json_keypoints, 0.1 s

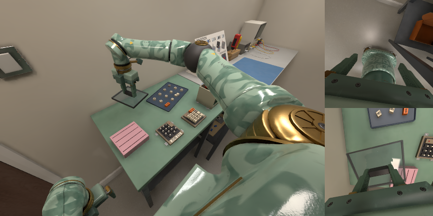R 588 -272 1000, 0 -1 -100, -96 -28 0, 49. L 341 73 781, 0 0 -100, 0 -100 0, 110. Base. Head -44 44. Camera 133 -57 1358, 52 -50 -70, -69 -72 0
{"right": {"points": [588.0, -270.9, 1120.1, 621.6, -261.7, 1000.2, 555.3, -281.4, 1000.0]}, "left": {"points": [341.1, 72.8, 901.0, 341.0, 7.7, 781.1, 341.0, 137.7, 781.0]}, "base": [0.0, 0.0, 0.000], "head": [-0.767, 0.769]}

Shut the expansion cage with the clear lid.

{"right": {"points": [557.7, -324.9, 1129.6, 584.3, -312.5, 1009.5, 531.4, -339.1, 1009.6]}, "left": {"points": [340.9, 72.5, 901.2, 340.9, 7.5, 781.2, 340.9, 137.5, 781.2]}, "base": [-0.1, 0.2, 0.000], "head": [-0.765, 0.769]}
